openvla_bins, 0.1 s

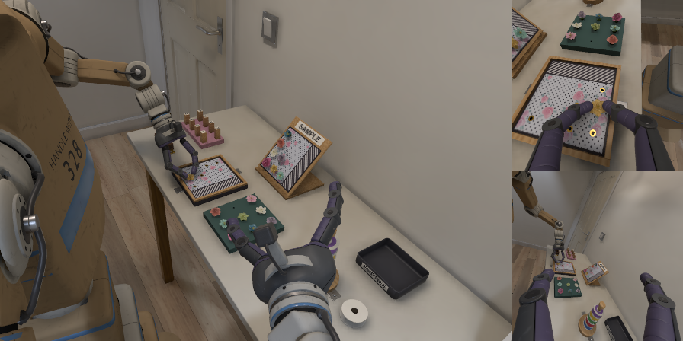R 37 51 511, -4 -54 84, 92 -34 -18, 126, tips 0 -74 146, 0 74 147. L -196 5 1107, 45 89 9, -70 41 -58, 13, tips 0 15 145, 0 -15 146. Base. Camera 718, 5 -80 -60

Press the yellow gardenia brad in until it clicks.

128 128 128 128 128 128 255 128 128 128 128 128 128 128 128 128 128 128 128 21 128 128 128 128 128 129 128 128 128
